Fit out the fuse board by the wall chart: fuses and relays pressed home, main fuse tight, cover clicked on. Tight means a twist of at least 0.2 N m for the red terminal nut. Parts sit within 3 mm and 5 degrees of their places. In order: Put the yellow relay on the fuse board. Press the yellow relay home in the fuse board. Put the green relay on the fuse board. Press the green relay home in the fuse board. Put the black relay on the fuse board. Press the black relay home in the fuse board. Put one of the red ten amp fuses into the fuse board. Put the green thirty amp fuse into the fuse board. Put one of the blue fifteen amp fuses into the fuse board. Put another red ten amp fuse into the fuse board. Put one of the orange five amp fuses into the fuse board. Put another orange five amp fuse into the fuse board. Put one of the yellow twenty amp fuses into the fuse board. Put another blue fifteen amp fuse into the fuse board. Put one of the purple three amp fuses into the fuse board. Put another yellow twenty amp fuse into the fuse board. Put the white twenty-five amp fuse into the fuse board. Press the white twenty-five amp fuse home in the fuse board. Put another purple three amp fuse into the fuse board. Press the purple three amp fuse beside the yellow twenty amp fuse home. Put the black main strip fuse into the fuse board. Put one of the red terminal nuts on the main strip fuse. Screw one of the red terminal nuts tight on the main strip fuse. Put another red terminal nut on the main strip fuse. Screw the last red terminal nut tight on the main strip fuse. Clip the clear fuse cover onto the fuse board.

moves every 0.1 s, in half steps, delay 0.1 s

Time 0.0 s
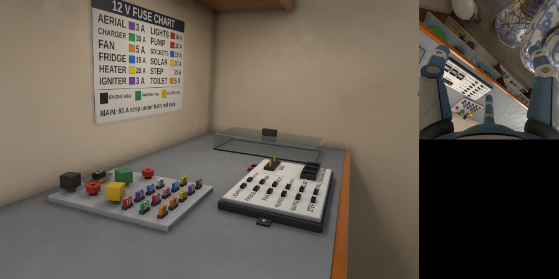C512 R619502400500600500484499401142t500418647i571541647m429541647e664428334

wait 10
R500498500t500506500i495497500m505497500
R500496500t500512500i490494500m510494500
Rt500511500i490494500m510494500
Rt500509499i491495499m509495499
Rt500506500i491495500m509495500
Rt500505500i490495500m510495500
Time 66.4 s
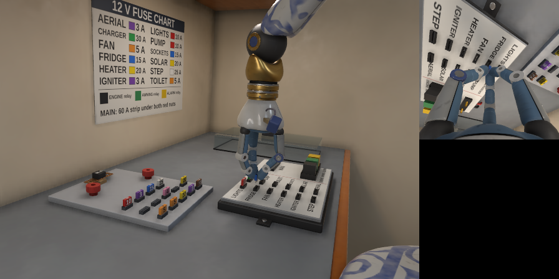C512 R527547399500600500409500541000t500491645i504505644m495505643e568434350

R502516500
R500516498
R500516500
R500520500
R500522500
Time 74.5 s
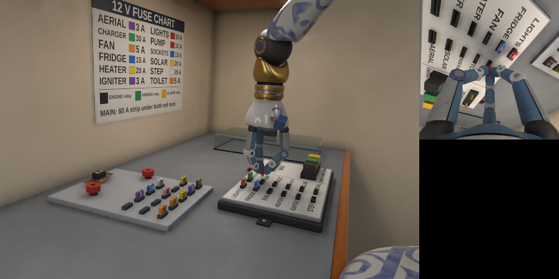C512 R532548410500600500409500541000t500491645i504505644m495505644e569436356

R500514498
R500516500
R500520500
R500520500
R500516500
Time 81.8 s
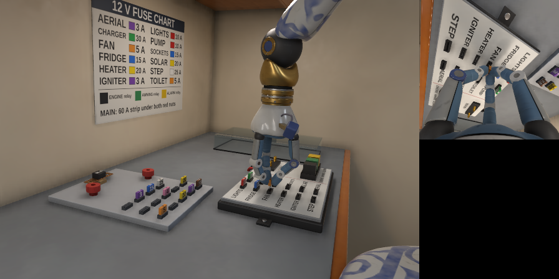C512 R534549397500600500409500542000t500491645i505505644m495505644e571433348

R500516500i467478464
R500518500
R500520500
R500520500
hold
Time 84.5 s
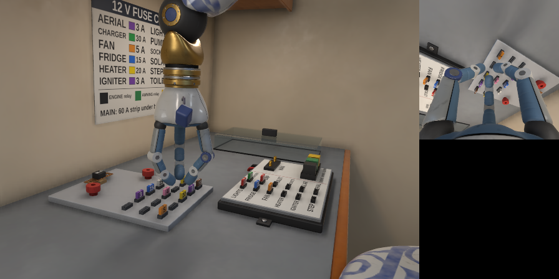C512 R489542373501600500407500538018t500483646i515509647m486508647e555437346

R476532489
R493520496
R500506500
R502500500
hold
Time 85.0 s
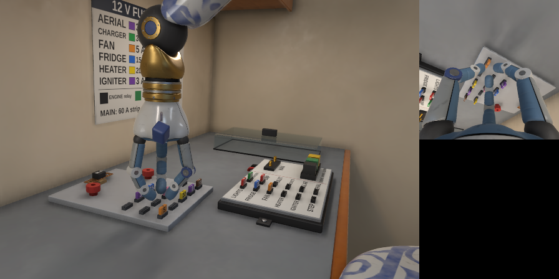C512 R484547371500600500407500537018t500483646i515509647m486508647e548441347

R500500500e502500509
R500508500
R502516500
R500520500
R500522500t500502500i498499500m502499500
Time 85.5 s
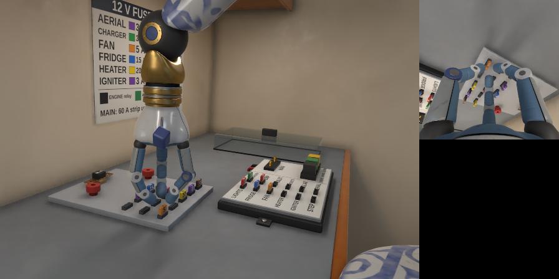C512 R484549371500600500407500537018t500483646i515509647m486508647e548441348

R502522500t500504500i496498500m504498500
R502518500i496498500
Rt500504500i496498500m504497500
R500502500t500504500i496497500m504497500
Rt500499500i495497500m505497500
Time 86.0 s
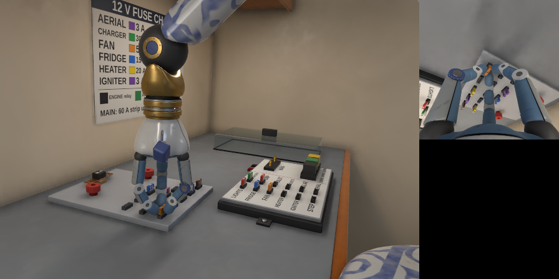C512 R484553371500600500407500537010t500487646i511507647m489506647e546443349

Rt500502499i496498498m504498498
Rt500507496i492495494m508495494
R500498500t500511494i488493491m512493491
R500492500
R500484500t500511495m510493493
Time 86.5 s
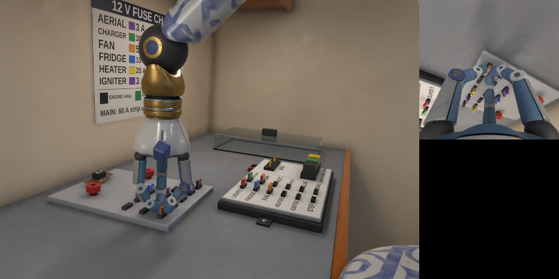C512 R484553371500600500407500537002t500488646i506505645m494505645e546443349

R500482500
R500482500
hold
R500496500
hold
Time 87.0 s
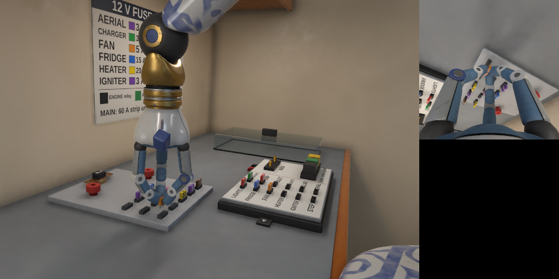C512 R484549371500600500407500537002t500489646i506505645m494505645e548441348

hold
R511488506t500518489i481487485m519487484
R527476518t500528480i470481470m531481470
R550464533t500532476i466479464m534479463
R572458548500502500500
R590466558
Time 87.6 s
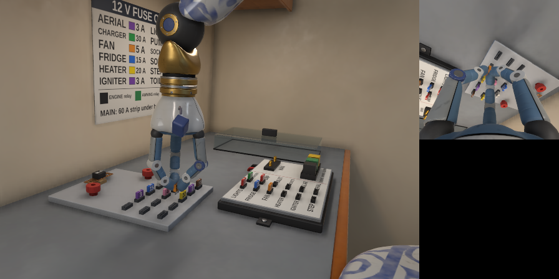C512 R491544376499600500407499537000t500490645i505505644m496505644e553438348

R601480564500502498500
R606492570500502498500
R608498570498504498500
R608500570
R604502569500502498500
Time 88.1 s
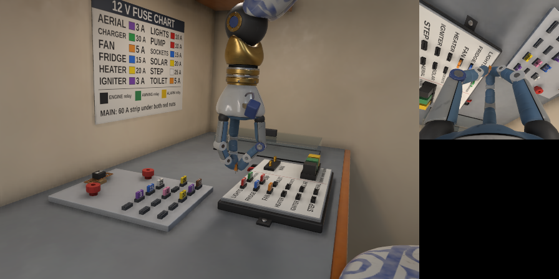C512 R519540394500600500408500540000t500491645i505505644m496505644e568433347

R591508560
R574516548500502498500
R547526530
R521530515
R505520503
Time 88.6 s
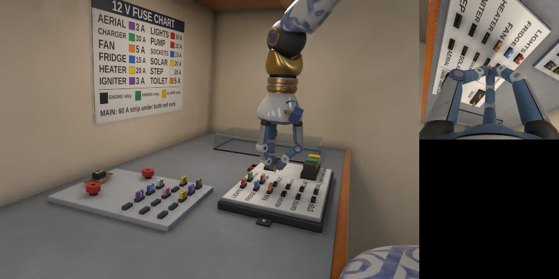C512 R538544407500600500409500541000t500491645i505505644m496505644e573433351

hold
hold
hold
R500508502
R500516502500502500500
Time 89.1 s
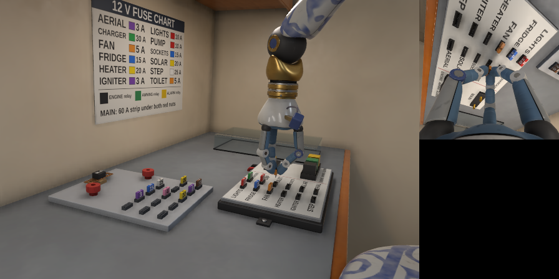C512 R538546407500600500409500541000t500491645i505505644m496505644e573434352

R500518502
R500516500
R500514500
R500516500
R500518500m533478464
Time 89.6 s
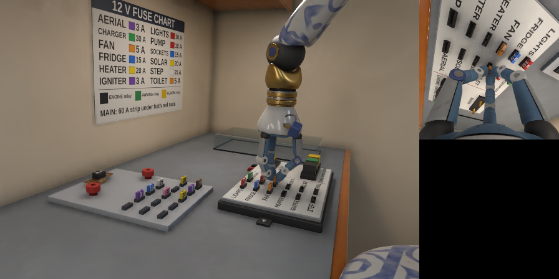C512 R538550407500600500409500542000t500491645i505505644m496505644e571435355

R500518500
R500514500
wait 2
R500506500t500516490i480487485m519487485
R498498500t500500501i499500500m501500500
R498498500t500499500i501500500m499500500
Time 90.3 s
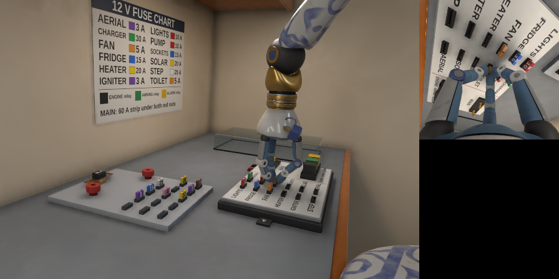C512 R538551407500600500409500542000t500491644i505505644m496506644e571435355

Rt500499499i501501499m499501499
Rt500499499i501500499m499500499
R500500500t500499499i501501499m499501499
R500496500t500499500i501501500m499501500
R500484500t500499499
